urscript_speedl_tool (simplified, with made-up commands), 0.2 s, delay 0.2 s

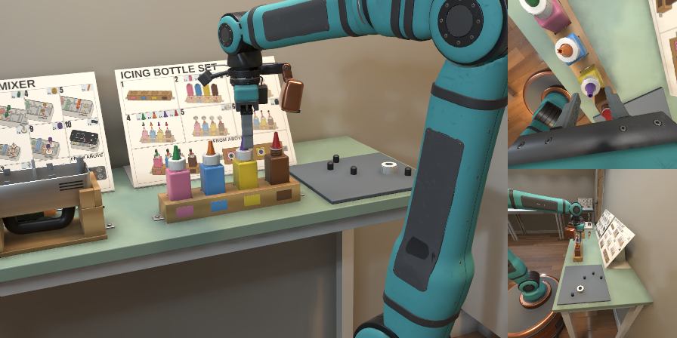R -27 359 1319, 0 100 0, -6 0 100, 45. Camera 506, -1 31 95, 100 4 0

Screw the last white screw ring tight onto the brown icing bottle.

speedl(in_tool([-0.241, -0.018, -0.002, -0.01, -0.02, -1.45]), a=5)
rq_move(150)
